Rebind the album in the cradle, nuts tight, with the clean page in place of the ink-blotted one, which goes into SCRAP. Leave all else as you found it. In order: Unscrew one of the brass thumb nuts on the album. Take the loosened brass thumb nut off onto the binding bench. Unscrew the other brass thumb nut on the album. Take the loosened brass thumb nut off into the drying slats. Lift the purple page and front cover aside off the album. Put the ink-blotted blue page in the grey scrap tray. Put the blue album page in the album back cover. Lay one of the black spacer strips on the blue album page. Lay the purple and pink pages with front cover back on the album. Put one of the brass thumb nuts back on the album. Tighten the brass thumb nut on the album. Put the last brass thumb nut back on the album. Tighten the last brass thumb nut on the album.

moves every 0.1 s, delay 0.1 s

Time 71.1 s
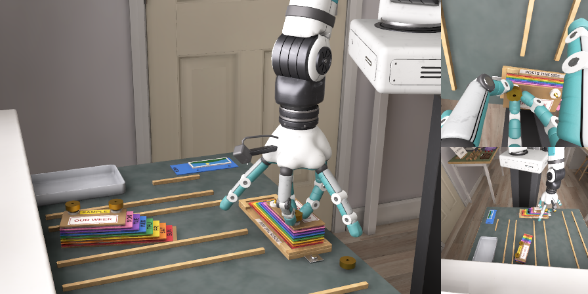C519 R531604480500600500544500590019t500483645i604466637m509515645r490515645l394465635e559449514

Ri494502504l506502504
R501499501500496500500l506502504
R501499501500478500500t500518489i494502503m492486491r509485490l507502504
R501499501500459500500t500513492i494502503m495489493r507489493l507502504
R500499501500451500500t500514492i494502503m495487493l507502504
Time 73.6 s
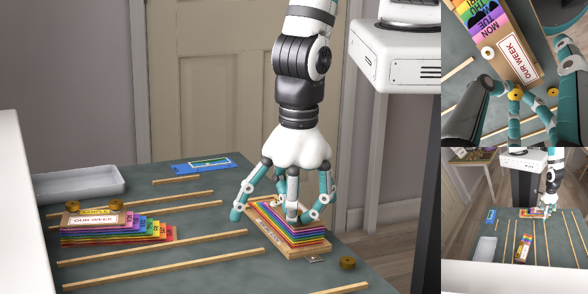C519 R531604480500600500549500413018t500484645i589471645m512514645r490513645l411471645e559449514

R501499501500450500500
R501499501500450500500
R501499502500449500500
R501500502500449500500t500517489m485483487
R501500501500450500500
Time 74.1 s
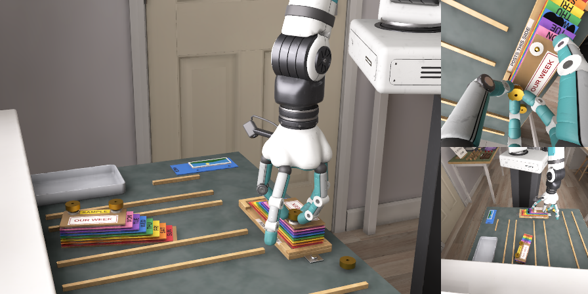C519 R531604480500600500600500492018t500485644i589471645m512515645r491513645l411471645e559449514

R501499501500450500500
R501499502500454500500t500513493m489488492r509492494
R501499501499472501500t500504498m497496498r503498498
R501499501499489500500t500499500m501500500r500501500
R501499501500497500500r500501500
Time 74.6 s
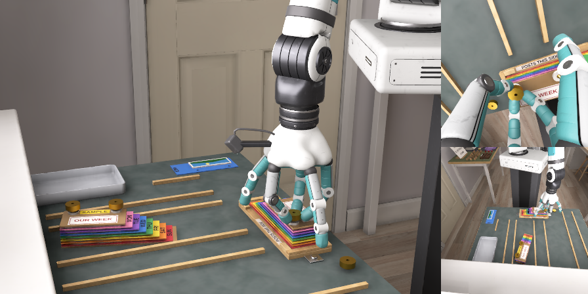C519 R531604480500600500580500561019t500483645i589471645m513515646r490513645l411471645e559449514

Rt500500499m500501500r500501500
Rt500500499r500501500
R500499501500505500500t500498499m502503499r498503499
R500499501500524500500t500497499m502504499
R501499501500543500500t500497500m502503500r498503500
